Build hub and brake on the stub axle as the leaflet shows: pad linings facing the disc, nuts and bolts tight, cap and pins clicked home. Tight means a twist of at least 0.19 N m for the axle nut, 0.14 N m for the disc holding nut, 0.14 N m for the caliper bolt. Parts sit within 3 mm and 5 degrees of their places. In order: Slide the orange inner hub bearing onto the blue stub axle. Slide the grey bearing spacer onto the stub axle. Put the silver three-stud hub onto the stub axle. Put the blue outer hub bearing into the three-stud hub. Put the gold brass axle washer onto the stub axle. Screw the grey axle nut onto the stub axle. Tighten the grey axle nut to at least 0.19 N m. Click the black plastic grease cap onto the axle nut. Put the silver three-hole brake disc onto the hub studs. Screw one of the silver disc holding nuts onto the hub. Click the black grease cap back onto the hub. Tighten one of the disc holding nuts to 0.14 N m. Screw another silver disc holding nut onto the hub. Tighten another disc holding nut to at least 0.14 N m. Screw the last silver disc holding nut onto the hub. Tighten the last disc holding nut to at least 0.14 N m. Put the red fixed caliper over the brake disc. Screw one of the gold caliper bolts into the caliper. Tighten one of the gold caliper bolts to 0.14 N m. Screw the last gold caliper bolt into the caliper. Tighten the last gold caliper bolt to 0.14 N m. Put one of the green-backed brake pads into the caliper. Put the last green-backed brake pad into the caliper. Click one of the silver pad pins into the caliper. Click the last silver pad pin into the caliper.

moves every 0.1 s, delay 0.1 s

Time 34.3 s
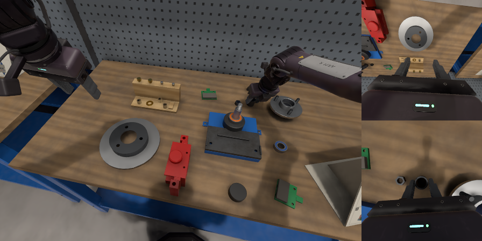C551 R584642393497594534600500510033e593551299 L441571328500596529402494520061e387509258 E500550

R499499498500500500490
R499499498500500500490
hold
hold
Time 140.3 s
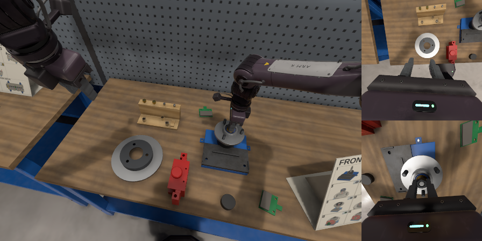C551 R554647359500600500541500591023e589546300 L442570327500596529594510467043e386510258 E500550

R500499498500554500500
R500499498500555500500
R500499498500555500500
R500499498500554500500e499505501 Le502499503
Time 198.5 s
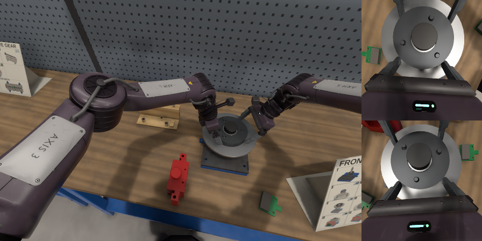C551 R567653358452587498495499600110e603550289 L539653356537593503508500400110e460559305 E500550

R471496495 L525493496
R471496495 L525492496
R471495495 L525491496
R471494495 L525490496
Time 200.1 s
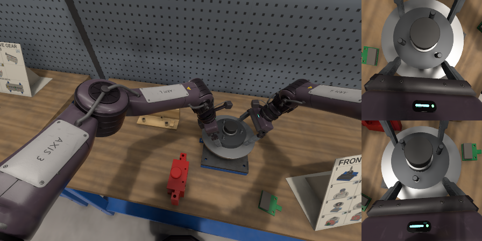C551 R567657359448585498494499600110e602554291 L539657357540591504508501400110e459562306 E500550

R496496497 L498494498
R501495498 L494489498
R505494498 L489484498
R509490498 L487479498
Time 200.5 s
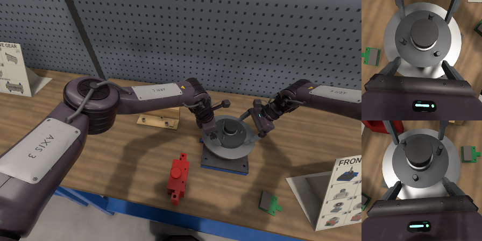C551 R568656359445584497492498600110e602554292 L537653357544590505508501400110e453560308 E500550

R509485499 L488475498
R510479499 L489476498
R510475499 L491478498
R508476499 L493483498
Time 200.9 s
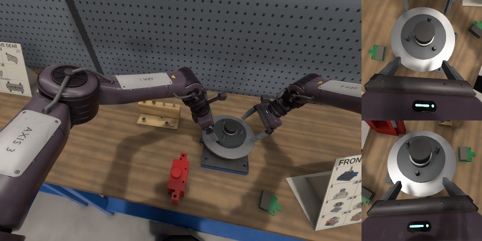C551 R573648360445583497492498600110e604549290 L533643357544590505508501400110e446554309 E500550

R506479499 L494489498
R505485499 L496494498
R503490498
R501494498
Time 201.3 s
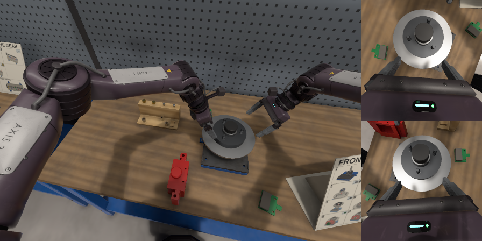C551 R576642360445583497492498600110e606545289 L532640357544590504508501400110e444552309 E500550

hold
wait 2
R498498499
R497498499
R496498499 L497499498
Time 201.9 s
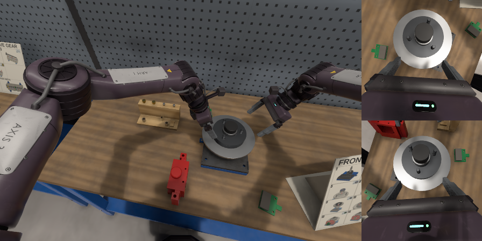C551 R576641360445583497492498600110e605545289 L532640357544590504508501400110e444552309 E500550

hold
hold
hold
R497491495500501498500 L499491499
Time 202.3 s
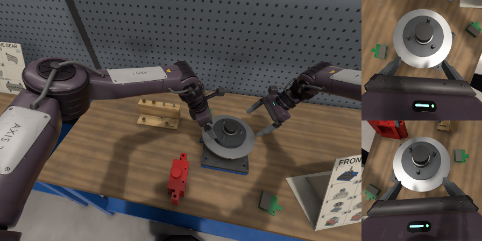C551 R575641360445583497492498600110e605545289 L531640357544590504508501400110e444552309 E500550

R495482491501502496500 L499483499500500500460
R492471486502504493500e513485484 L498481498500500500460
R490463481503505491500e518487477 L498483497500500500460
R488455477503506490500e519487473 L499490498
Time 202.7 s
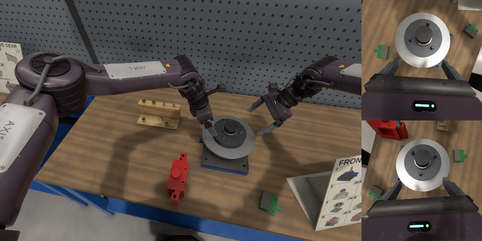C551 R573632356452587501496497600110e612539280 L531634357544590504508501400110e443548308 E500550

R487449475503507488500 L499497498
R487446475504507488500 L499499499500500500460
R486446475505507488500 L498499499500500499460
R486447475504507488500 L498499499501500499466
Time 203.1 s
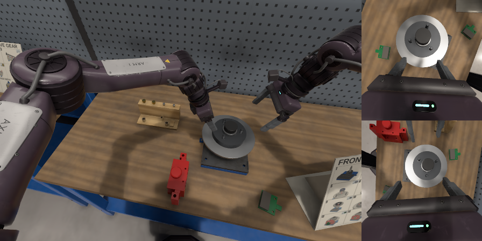C551 R568610346468594511505490599110e619532267 L531633357544590504508501400066e443548309 E500550

R486447474504508488500e496475490
R486447474505508488500e493471491 L499499499500500500500
R486448475505507489500e488466491
R487455478505506491500e485465491
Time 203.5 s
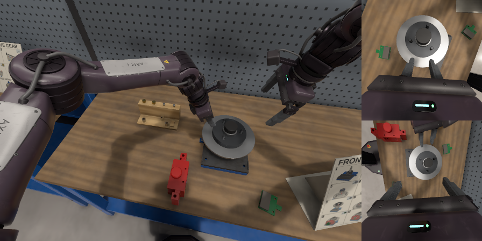C551 R562587335487597522514480597110e617521261 L531633357544589504508501400039e443548309 E500550

R489462481504506492500e485470493
R492472486503504494500e487478497
R494482491502502496500e490484497
R497491495e493490498
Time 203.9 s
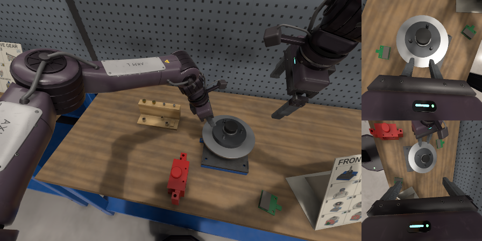C551 R559572329499596529519472594110e613511258 L532633357544589504508501400039e443548309 E500550

hold
hold
hold
R498499498 L498499498
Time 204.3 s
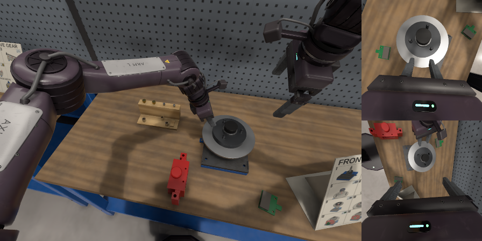C551 R558571328500596529519471594110e612510257 L532633357544590504508501400039e443548309 E500550

R498498498500501500500
B500500497
B500500488
B500500474
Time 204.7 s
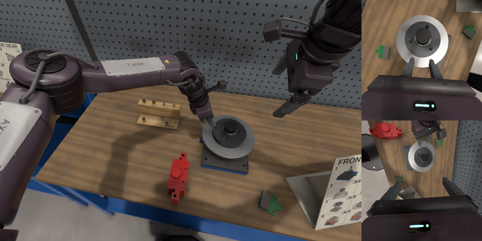C551 R558571328500596529520472594110e613509256 L532633357544589504508501400039e444548309 E500550

B500500461
B501500450
B501500441
B500500433
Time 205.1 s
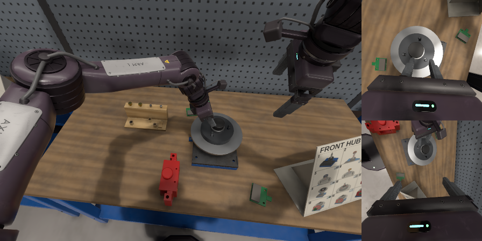C551 R559571328500596529520472594110e613510254 L532633357544589504508501400039e445548310 E500550

B500500428
B501500427
R498499498 B501500427
B500500431
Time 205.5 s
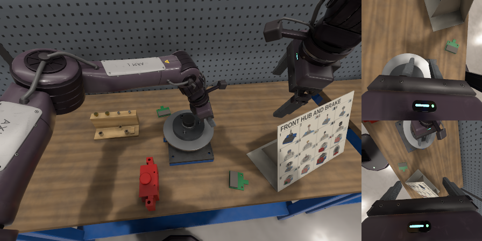C551 R558571328500596529520472594110e613509254 L532633357544590504508501400039e445548311 E500550

B500500436
B500499444
B501499455
B501500467
